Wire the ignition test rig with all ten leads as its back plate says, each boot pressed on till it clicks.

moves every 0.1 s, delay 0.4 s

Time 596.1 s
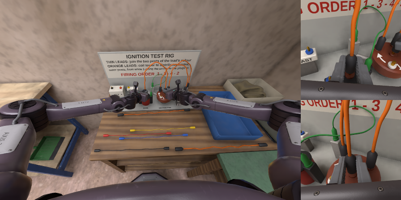C549 R525629390457542580588500547018e606565289 L489626384534542584593500463019e402567290 E497548

R497531503 L501531506495501502500
R496528503 L502530506
R496528503494498498500
hold
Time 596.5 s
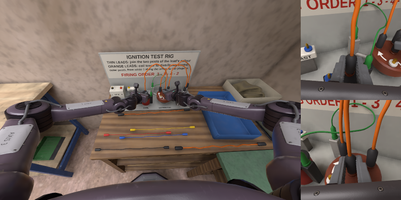C548 R525631394458541581589499546018e604567295 L489628387533542585593500463019e404569295 E497548

hold
R497525503 L502524505495501502500
R498513500496498498500 L500512503497501501500
R499500498498499499500 L499499500499501500500
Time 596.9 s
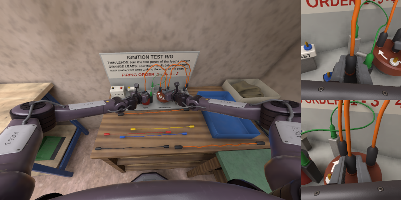C548 R525632396458541581589500546018e603567297 L489630389533541585593500463019e405570297 E497548

R499497497499499499500 L499496500
R499496497 L499496500
hold
hold
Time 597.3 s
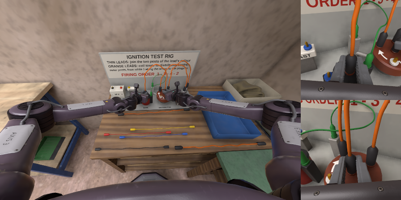C549 R525631392458541581589500546018e605566291 L489629385534542584593500463019e403569291 E497548

hold
R499496498500500500510 L499496500501500500510
hold
hold
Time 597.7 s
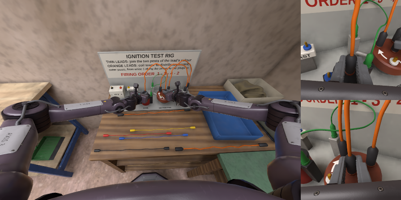C549 R525631390458542580588500547018e606565289 L489629383534543584593500462019e402568290 E497548

hold
hold
R501502497
R502501496 L498500496
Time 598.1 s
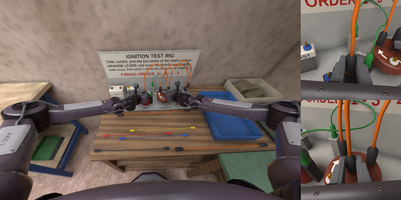C549 R525631390458542580588500547018e606565289 L489628383534542584593500462029e402568289 E497548

R504499491 L496498491
R509496481499499498500 L492495482499501502500
R516493468498497495500 L489492472497503504500
R521493459496494491500 L486492466494505508500
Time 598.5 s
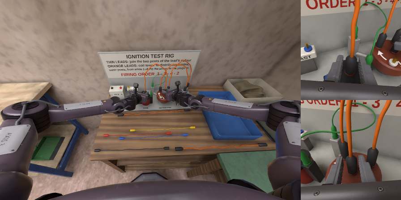C549 R525630389457542580588500547028e607565289 L489628383534542584593500462029e402568290 E497548

R523495457493491486500 L484495465491508513500
R522499465490489483472 L483500472489510516500e488478494
R519504479489488481500 L481505482487511517500e499477501
R518507490489488479500 L480509488486511518500
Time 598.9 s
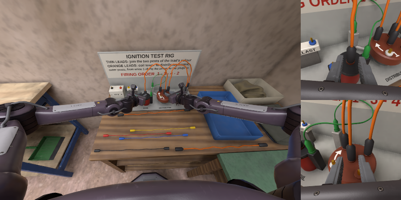C549 R532628377457548577586495551028e615560280 L485625372535549580591504458029e394564285 E497548

R517508495489488479500 L478510491485512519500
R517508496489488479500e486485522 L478509492485512519500
R517507496489487479500 L478508492486511519500
R517506496489487479500 L478508491486512519500
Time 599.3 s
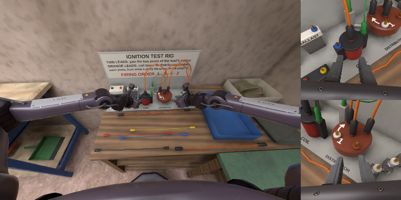C549 R541629367462570561572481567020e619553276 L477627363531570564580517442029e391554284 E497548

R517506496489488480500 L477508491486512519500
R518505497490488479500 L477508491487512519500
R519506496490488479500 L477507492487512519500
R518506496489488479500 L477507492486511518500
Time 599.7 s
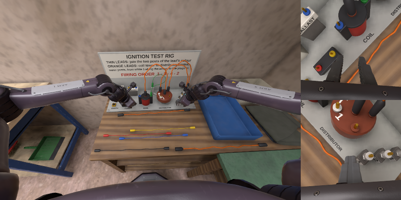C549 R549633365477588542550474583000e613547284 L467631360518589541561523424029e397547289 E497548

R518507497489488479500 L477509491486511518500
R517511497490488479500 L478512492487512519500e541495517
R517517497490488479500 L479518493487512519500e548498517
R515520497490488480500 L481520494487511518500e547507514
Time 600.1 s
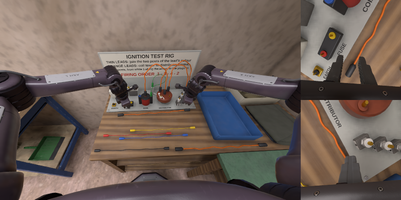C549 R558635364501597524525476594000e602542294 L457635356497598520540520410029e408542295 E497548

R513521497491489482500 L483520494488510517500e547517512
R510516498493492486500 L487516495491508513500
R506509498496495491500 L492509496495505507500
R502503498498498496500 L495503497498502504500
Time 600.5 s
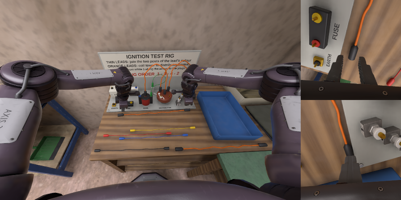C549 R565642363528595512500488599000e586543304 L448642353471596502519508402029e426542301 E497548

hold
L500500498
hold
hold
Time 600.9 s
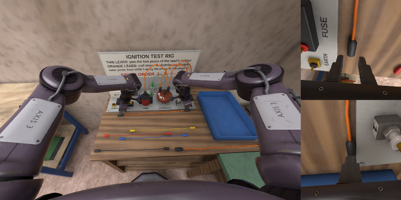C549 R569648363541591507491496599000e577546307 L444648352458591496510500400029e436546303 E497548

hold
R499499498
L498500498
hold
hold
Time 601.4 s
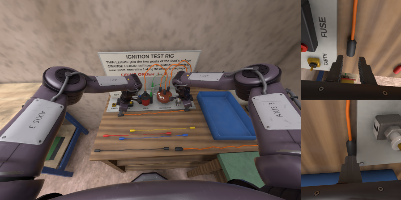C549 R568648363541591507491496599000e577546307 L444648352458591496510500400029e436547303 E497548

L499499499
hold
R500500499501500500500
R502503501504500500500
R504507503506501500500
R505508504507501500500
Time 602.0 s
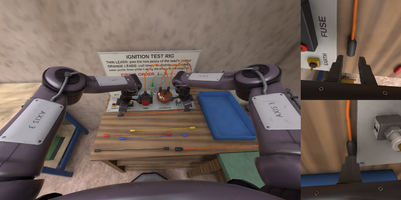C549 R568648363541591507491496600000e577546307 L444648352458591496510500400029e436547303 E497548

R505508504507501500500
R503510502505501500500
R500510500
R499506499e497510502
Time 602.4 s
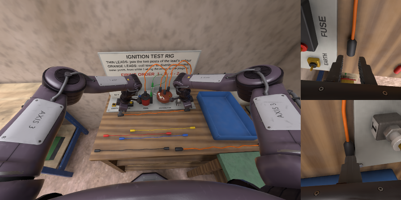C549 R570651365541590514492488599000e580547307 L444648352458591496510500400029e436547303 E497548

R499503497e502510500
R499503493
R500504488
R500504485
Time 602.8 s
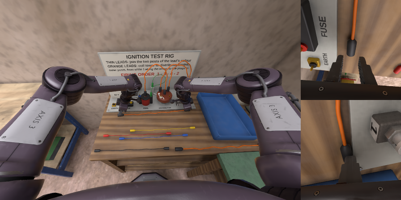C549 R571654366542589518493484598000e580550307 L444648353458591496510501400029e436547304 E497548

R500505484
R500504486
R500503486
R499500489
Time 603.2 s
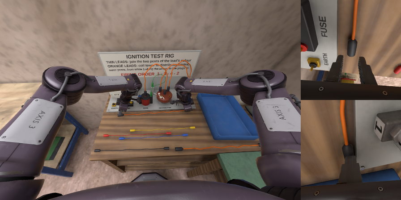C549 R571654362542589518493484598000e584550306 L444648353458591496510501400029e436547304 E497548

R498495496499500501528
R497494501495500500500
R495495505491500499500
R493496506490500499500
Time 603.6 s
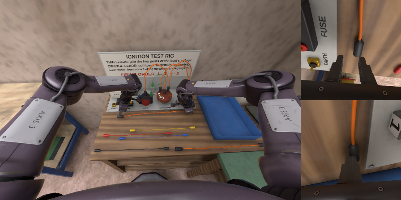C549 R571654358542589518493484598000e586549304 L444648353458591496510500400029e436547304 E497548

R493496505491500499500
R496497502494500500500
R498498500
hold
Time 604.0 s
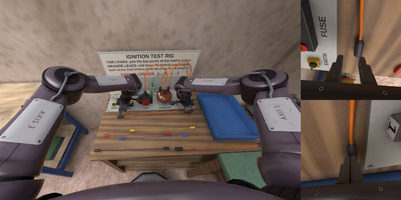C549 R570652360542590508493495600015e580550307 L444647352458591496510500400029e436547304 E497548

hold
hold
hold
R501501498 L499508493
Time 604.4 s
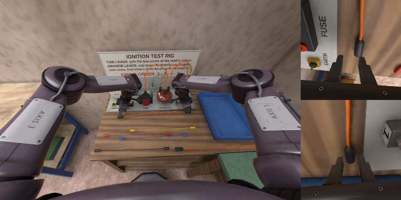C549 R569652360542591503493500600028e577550308 L444647352458591496510501400029e436547303 E497548

R503504497 L500516487499498500500
R503507497500499500500 L500518488
R501510498 L500516492500499499500
R500512498 L499515495
R499511499501500500472 L499513498500500500471
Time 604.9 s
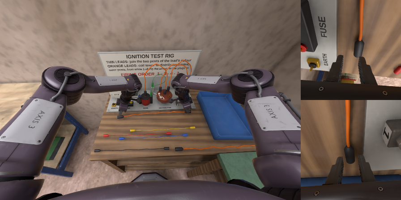C549 R569653360542591503493500600028e577551308 L444650351458591496510500401029e435549303 E497548

R500507499 L499508499
R500504498 L500503499
hold
hold
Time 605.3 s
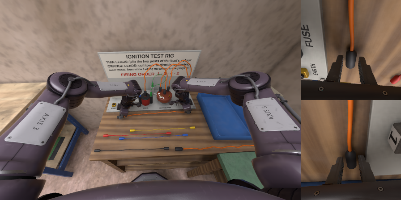C549 R570657360542591503492500600028e576554308 L444658348458591495512499401029e436553304 E497548

L500501498500500500500
hold
hold
hold
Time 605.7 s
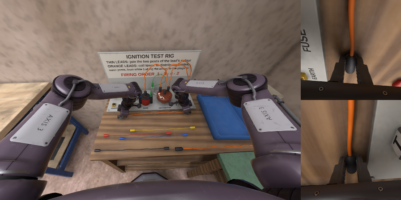C549 R570659360542591504492500600018e576554309 L444659349458591495512500401019e436554304 E497548

hold
R499498501500500504500 L500499498500500495500
R498495501500500509500 L501495498501500490500
R495490499499500516500 L504491498502499484500
R493486497498500522500 L506487499502499478500
R490485497498500526500 L509486499503500474500
R488487497498500527500 L511487500503500474500
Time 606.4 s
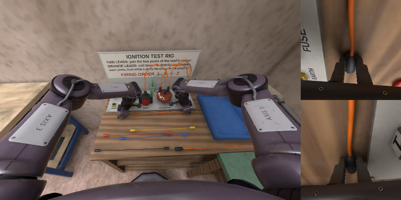C549 R569658360538592503492500600018e580553307 L444658348462593495512500401019e430551303 E497548

R487488498499500526500 L513487501503500474500
R488488498499501525500 L515486502504499475500
R491484498501505523500 L521483502506494477500
R493480498504509521500 L529478503508489480500
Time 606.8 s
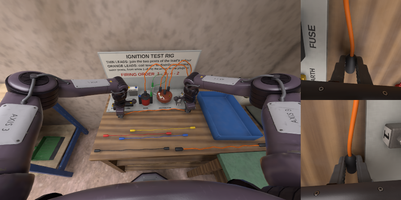C549 R566653360505600500492500600018e595551299 L447654348495600499512500401019e409547296 E497548

R496477497505513519500 L535473504510485483500
R499476497506516517500 L539470506511482485500
R499475498506517516500 L541470506510480486500e492506493
R499475499506517516500e522503467 L541470507510480486500e498505497
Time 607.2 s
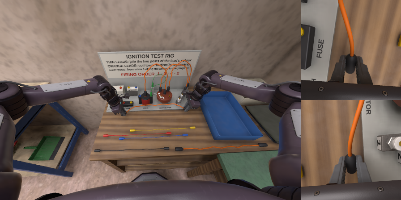C549 R562647359469595502498497600018e608552289 L456647350531595508519502402019e394550286 E497548

R499475500507516516500 L540470508511481486500
R500476502507516516500 L540472508511481486500
R502481510506515516500 L544477511510482486500
R505485520506514515500 L550482516509483488500
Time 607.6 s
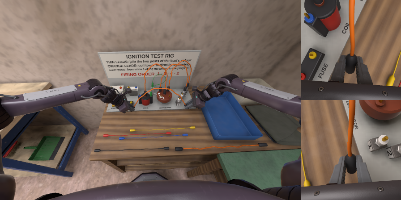C549 R561636359448583520523491597018e620554274 L473633353545583533547510412019e389552282 E497548

R508489528505514513500 L554489521508484489500
R511492534505514512500 L557493523509485489500
R510493536505513512500 L557493523509485489500e554519526
R508493534505512512500 L554494522508486490500
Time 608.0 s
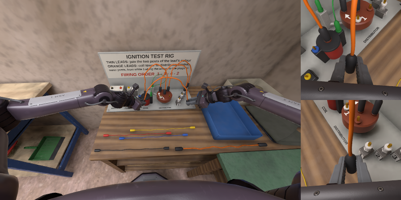C549 R561627363437566541548491587018e625556264 L493623359547566559572510431019e395558288 E497548

R503495531505510509500 L547496523507488492500
R496498529504507506500 L537499525505492494500
R487501525502504503500 L524502525503496497500
R482503520500502501500 L513504523
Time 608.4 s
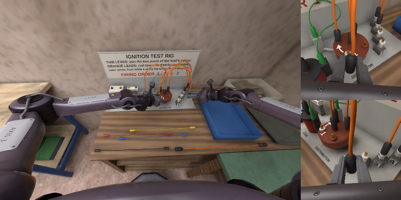C549 R566624378436550558566497575018e623560266 L518619369541550576587503451019e417566298 E497548

R486502512500501500500 L505503516
R493501505 L501501507
R498499500 L500499501
L500499499
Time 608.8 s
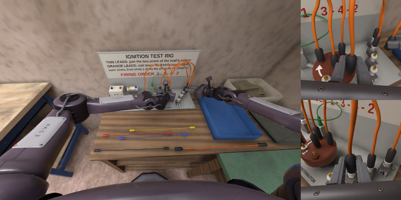C549 R563624390438542566573500569018e617564275 L533619380536542583592499461019e433570301 E497548

hold
hold
hold
R498499499 L499499499
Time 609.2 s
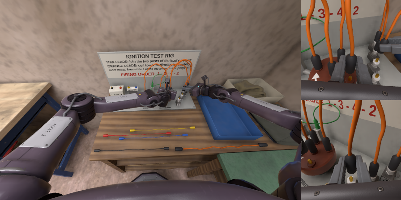C549 R560625393438542566573500568018e616565276 L534620384536542583592500461019e435570301 E497548

hold
R499500498 L499500498
R499509496 L499508497
R499518493 L500517497501499500500
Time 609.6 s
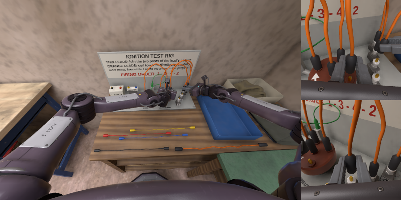C549 R560625393438542566573500568018e616565276 L534620384536542583592500461019e435570301 E497548

R499519494e495506505 L500517497
R499513498 L499512498
R498510500500500500500 L499511499
R498512499499500500500 L499512500499500501500
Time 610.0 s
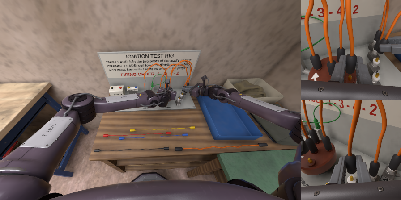C549 R560628392438542566573500569018e616566276 L534623383536542583592500461019e437572301 E497548

R498514499498500499500 L499514501498500501500
R497520500497500498500 L500518503
R496524501 L500522504497500501500
R495531502495500497500 L501529506496501502500
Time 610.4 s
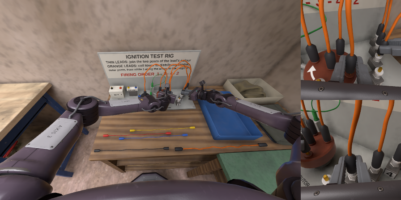C549 R560634392438542566573500569018e614568278 L534629383535542584592500462019e439574301 E497548

R495532502 L502527506
L501526506495501503500
hold
hold
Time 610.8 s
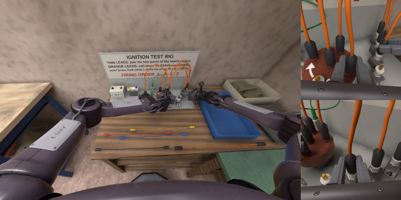C548 R561636396439541567573498568018e613571284 L535632387535542584593499462019e442576304 E497548

R497513500496499500500 L500512503497501502500
R499500497497499501500 L499499500498501501500
R499497497498499500500 L499496500499501501500
R499496497 L498496500
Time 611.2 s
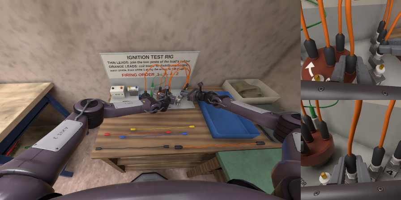C548 R561637397439542568574498568018e612571286 L535632388535541584593500462019e443576305 E497548

hold
hold
R499496498500500500510 L498496500501500500510
hold
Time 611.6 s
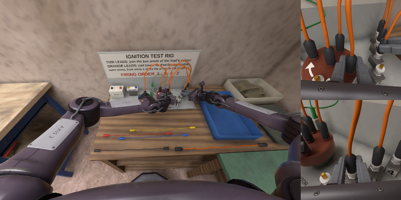C549 R560636392438542566573500568018e614569278 L534631383535542583592500461019e439574301 E497548

hold
R499497497
hold
R499501498500500500500
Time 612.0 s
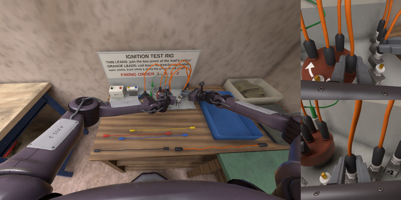C549 R560636392438542566573500568021e614569277 L534631382535542583592500461019e438574300 E497548

L498498499500500500500
R499500499
hold
R502498496 L498499494
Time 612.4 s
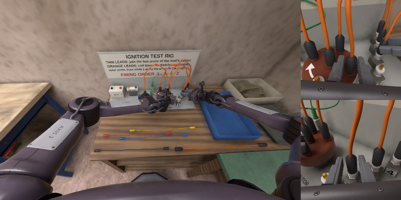C549 R560635392438542566573500568028e614568278 L534630383535542584592500461029e438574300 E497548

R507496491 L495497489
R515494481 L491494482
R524492471 L489491475
R531491464 L489491473
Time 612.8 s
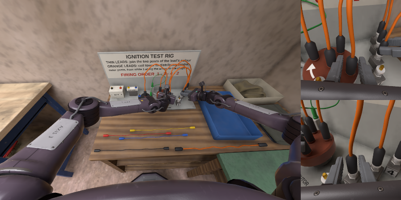C549 R560635391438542566573500568028e615568277 L534630382535542583592500461029e438574300 E497548

R534491461 L490492474
R530493467 L491494480
R520496477 L493496488
R509498487 L496498494
